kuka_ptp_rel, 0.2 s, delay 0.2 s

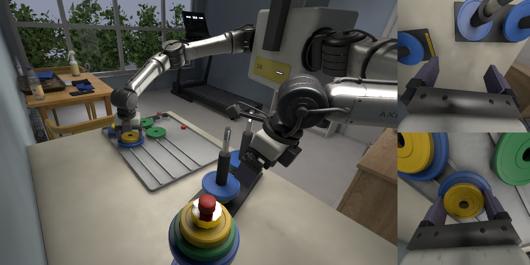R joints 80 13 -110 57 88 -74 -32, 631 -132 43, -3 -16 -99, -98 19 0, 76. L joints 68 86 -76 126 91 -71 -26, 383 380 207, 10 -24 -97, -91 -42 0, 94. Torso joints 385. Base. Camera 639 658 479, -33 -81 -48, -94 35 6

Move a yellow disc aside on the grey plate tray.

R: PTP_REL {A1 0.55, A2 0.32, A3 0.22, A4 0.71, A5 0.07, A6 -0.51, A7 0.21}
R: GRIP(65.7)
L: PTP_REL {A1 0.01, A2 -0.06, A3 0.01, A4 -0.04, A5 -0.01, A6 0.00, A7 0.02}
